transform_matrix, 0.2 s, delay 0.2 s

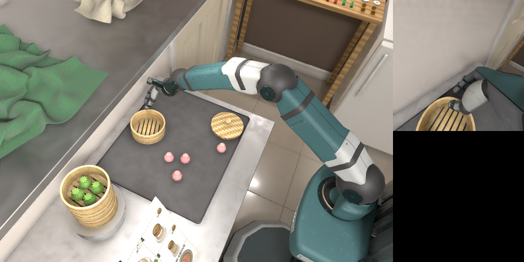R 797 -73 106, 32 49 -81, 54 -80 -28, 20, tips 15 29 124, 21 65 126, 4 64 125. Base. Camera 300 545 1016, 24 -54 -81, -87 -49 7
matrix: 0.783 0.535 0.316 0.797 0.346 -0.798 0.494 -0.073 0.516 -0.278 -0.810 0.106; gripper: 0.020; thumb: 0.015 0.029 0.124; index: 0.021 0.065 0.126; middle: 0.004 0.064 0.125
base: 0.000 0.000 0.000

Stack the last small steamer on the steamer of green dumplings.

matrix: 0.785 0.532 0.319 0.798 0.340 -0.799 0.496 -0.078 0.519 -0.281 -0.807 0.102; thumb: 0.015 0.029 0.125; index: 0.021 0.065 0.125
